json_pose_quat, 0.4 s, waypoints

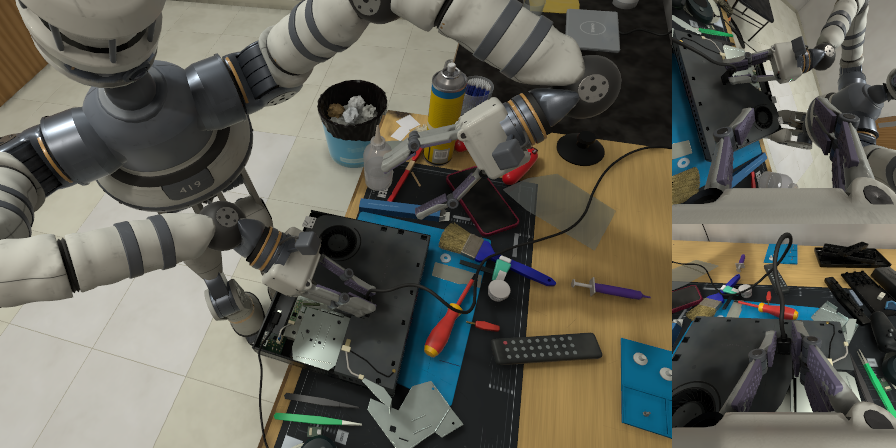R 451 176 864, 58 60 -55, 73 -69 2, 19. L 393 291 998, -25 -83 -50, -64 -25 73, 75. Camera 687 77 1440, -54 18 -82, 45 89 -10
{"right": {"position": [0.451, 0.176, 0.864], "rotation": [0.179, -0.807, -0.353, -0.439], "gripper": 0.019}, "left": {"position": [0.393, 0.291, 0.998], "rotation": [0.494, 0.788, -0.362, 0.066], "gripper": 0.075}}

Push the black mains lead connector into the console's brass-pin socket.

{"right": {"position": [0.452, 0.177, 0.863], "rotation": [0.180, -0.806, -0.353, -0.440], "gripper": 0.000}, "left": {"position": [0.394, 0.291, 0.998], "rotation": [0.495, 0.787, -0.362, 0.066]}}
